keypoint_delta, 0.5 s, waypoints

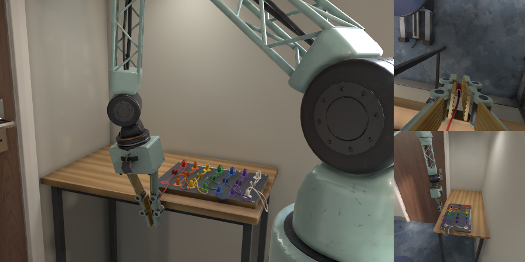R -108 525 996, 21 97 10, -92 16 36, 9. Base. Camera 1284, 1 25 97, 100 -3 0

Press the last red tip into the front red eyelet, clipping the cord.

R462389472485504478501502471 B500500500
